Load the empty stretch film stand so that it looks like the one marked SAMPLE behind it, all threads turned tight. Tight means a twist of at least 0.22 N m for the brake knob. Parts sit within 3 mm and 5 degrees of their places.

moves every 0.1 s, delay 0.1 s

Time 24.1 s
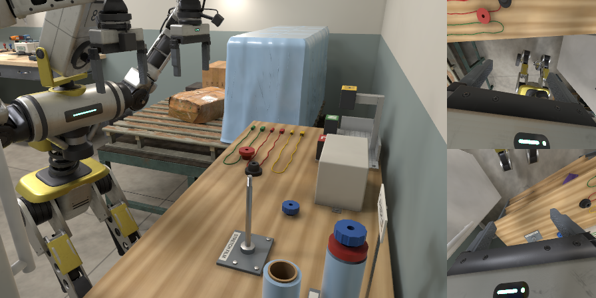C522 R441544442500600500560500580110e375506416 L476544490500600500441500419110e461513557

hold
R500498500 L500498500
R500493500e500493500 L500493500e500493500
R500486500e500485500 L500486500e500485500
R500479500e500480500 L500479500e500479500
R500475500e501479501 L500475500e499478499
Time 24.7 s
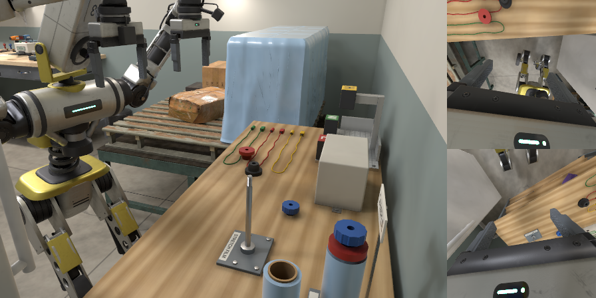C522 R441538442500600500560500580110e375500416 L476538490500600500441500419110e461508557

R500475500e501479501 L500475500e499478499
R500478500e500479501 L500478500e500479500
R500480500e500479500 L500480500e500479500
R500479500e500479500 L500479500e500479500
R500479500e500479500 L500479500e500479500
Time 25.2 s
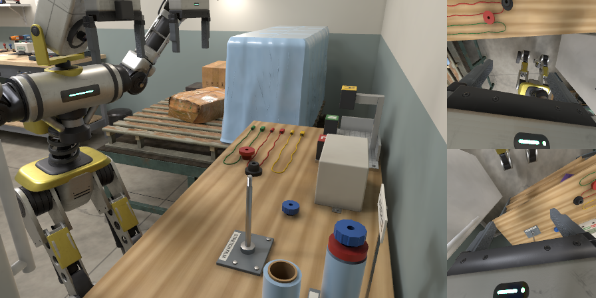C522 R441525442500600500560500580110e376489416 L476526490500600500441500419110e461496556

R500480500e500479500 L499480500e500479500
R500480500e500479500 L500480500e500480500
R500479500e500480500 L500479500e500480500
R500480500e500480500 L500480500e500480500
R500482500e500480499 L500482500e501480501
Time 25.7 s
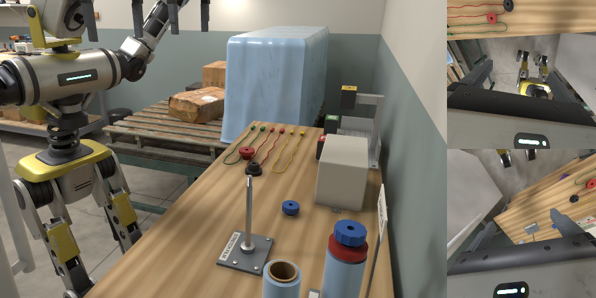C522 R441514442500600500560500580110e376478416 L476514490500600500441500419110e461485556

R500486500e499480498 L500486500e502481502
R500492500e499487498 L500493500e502488502
R500498500
hold
hold
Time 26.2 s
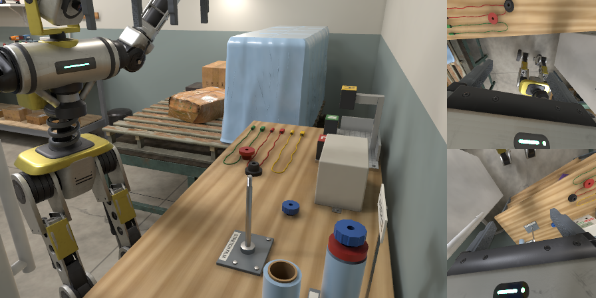C522 R441511442500600500560500580110e375472416 L476511490500600500441500419110e462480557

hold
L500499500 B501500501
B504500509
B511500524
B518501540
B525501553
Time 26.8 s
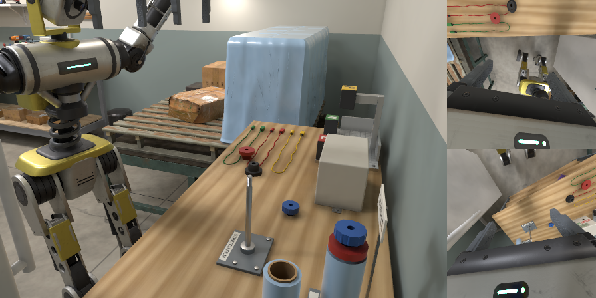C522 R447510444500600500554500584110e384472413 L480510495500600500446500416110e461480560

R502501501 L502500501 B529502563
R501500501 L500500501 B532502569
L500500501 B533502571
B532502569
B528502563
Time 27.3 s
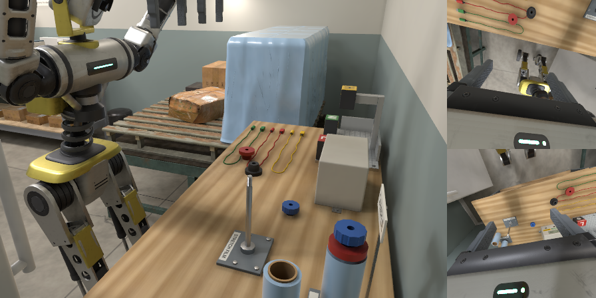C522 R473510455500600500532500595110e420472410 L492511513500600500469500405110e457480571

B524501553
B518501540
R499500499 B511500525
hold
R498499499 L499499499
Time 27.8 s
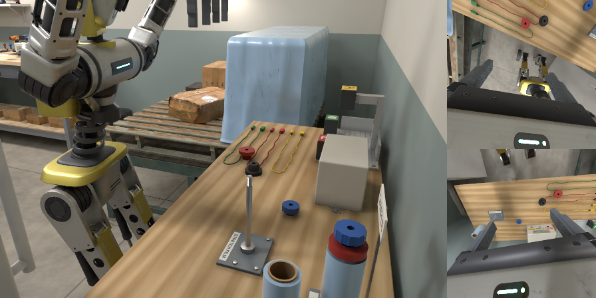C522 R485511464500600500519500598110e438472412 L496511523500600500482500402110e454480576

hold
L500500499
hold
hold
hold
R501507504501504503500
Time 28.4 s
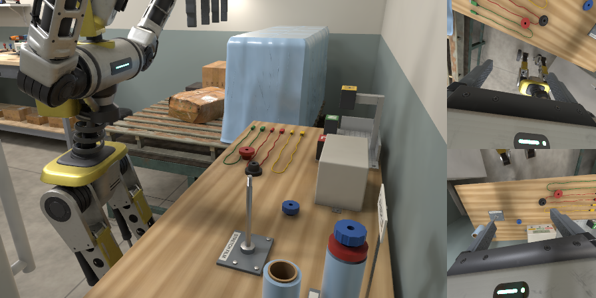C522 R484510463500600500519500598110e437472412 L496511522500600500481500402110e454480576

R504516509502510507500
R507528516504517511500
R509537523506523514500e524512511
R511546529509528517500e528517509
R514551533513531518500e530522503
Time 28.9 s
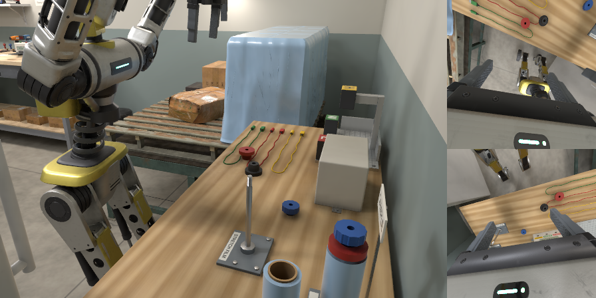C522 R487524472483598509547500589110e447478416 L496511522500600500481500402110e454480576

R516554532516534517500e527524494
R518555528516536514496e522525486
R519556522517537510500e517524479
R521556516517538507495e512523475
R522557509516539504500e509522474
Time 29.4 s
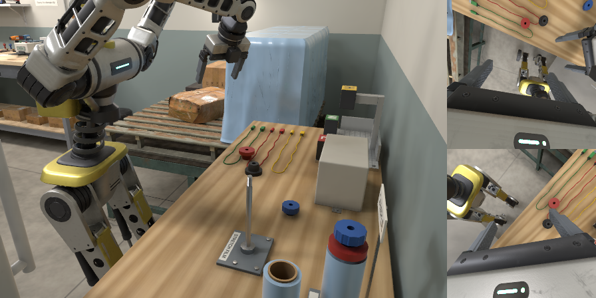C522 R496553487477583550591500542101e459491409 L496510522500600500481500402110e454480576

R523557504515540502495e508524475
R524557500514540499500e509528478
R526557498513540497495e513535482
R526557497513540495500
R525556495512540494497
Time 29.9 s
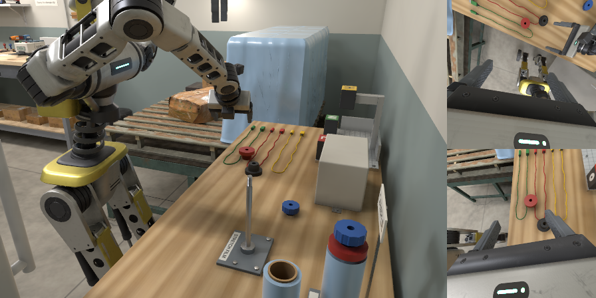C522 R509584489522566572596501471091e466508400 L496510522500600500481500402110e454480576

R522550494510536493500e517563494
R519542494507531492500
R514530494505522494500
R509518497503514496500
R505509498501507497500
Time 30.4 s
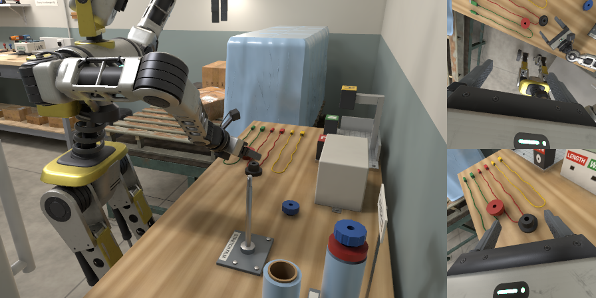C522 R518607486564552557566501425088e472535399 L496511522500600500481500402110e454480576

hold
hold
R500499500500500500500
R500501501500500500494
R504508504
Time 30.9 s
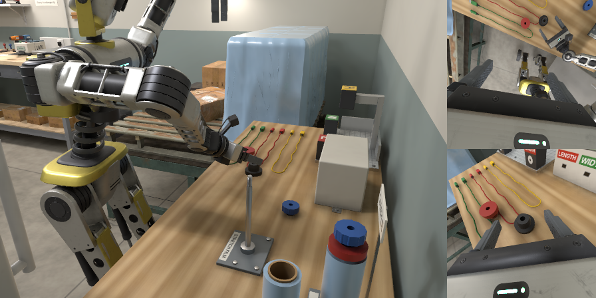C522 R519608486567550555563500423082e472537400 L496511522500600500481500402110e454480576

R508516507500500500495
R511521509
R511522508
R507519506
R504514504
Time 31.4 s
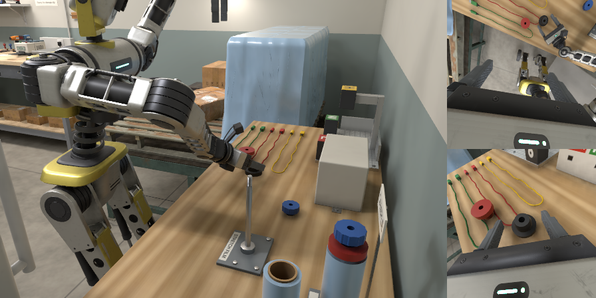C522 R524617490567550555563500423077e474546405 L496511522500600500481500402110e454480576

R502507502
hold
hold
R500500499500500500462
hold
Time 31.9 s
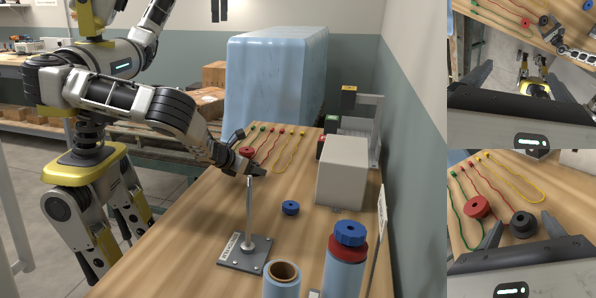C522 R524620491567550555563500423072e474548406 L496511522500600500481500402110e454480576

hold
hold
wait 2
R500491499500502500500
R500478497500505500500
R500461494500509500500
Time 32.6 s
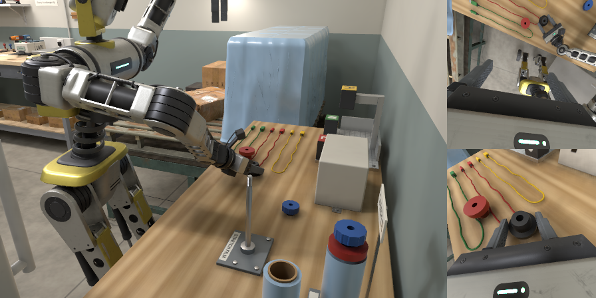C522 R524617491568550553562500421055e474544406 L496511522500600500481500402110e454480576

R499450490500512500500
R497445481500516500500
R495445472500520500500
R492454460500524500500e490461491
R489464450500526500500
